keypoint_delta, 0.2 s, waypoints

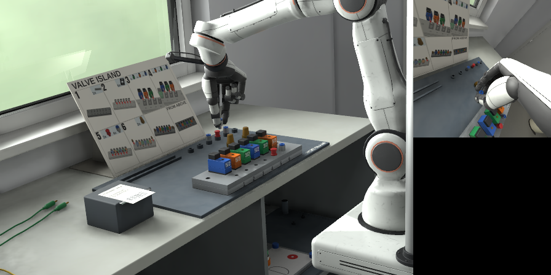R -5 523 1893, -2 100 2, 26 -2 97, 7, tips 22 50 176, 34 76 177, 9 80 178, -14 61 79, -31 60 72. Base. Camera 656, -2 29 96, 100 8 0

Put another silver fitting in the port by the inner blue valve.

R541502461503499504506500488t500512496i499496499m500493497r500500500l501500500 B500500500
